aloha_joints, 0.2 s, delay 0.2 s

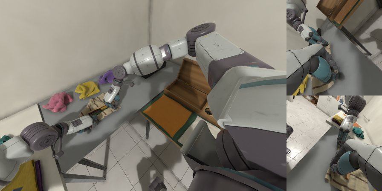R joints 116 58 -114 108 117 -42 -60, 610 -195 849, 0 0 -100, 0 100 0, 0, tips 22 53 153, 31 65 155, 4 61 155. L joints 96 47 -96 116 64 -34 -20, 607 2 823, 31 -7 -95, 0 100 -8, 15, tips 21 -44 154, 30 -72 156, 6 -87 154. Torso joints 455. Base. Head -45 48. Camera 184 -56 1411, 47 -47 -74, -71 -71 0
[1.668, 0.813, -1.668, 2.031, 1.123, -0.594, -0.356, 0.13, 0.021, -0.044, 0.154, 0.030, -0.072, 0.156, 0.006, -0.087, 0.154, 2.031, 1.019, -1.998, 1.879, 2.046, -0.738, -1.051, 0.00, 0.022, 0.053, 0.153, 0.031, 0.065, 0.155, 0.004, 0.061, 0.155, 0.455, 0.000, 0.000, 0.000, -0.784, 0.839]

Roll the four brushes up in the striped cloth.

[1.666, 0.813, -1.670, 2.027, 1.124, -0.593, -0.358, 0.03, 0.021, -0.050, 0.153, 0.030, -0.060, 0.155, 0.006, -0.088, 0.154, 2.031, 1.018, -1.998, 1.878, 2.046, -0.738, -1.051, 0.00, 0.024, 0.077, 0.144, 0.028, 0.049, 0.148, 0.006, 0.053, 0.150, 0.455, 0.000, 0.000, 0.000, -0.783, 0.839]
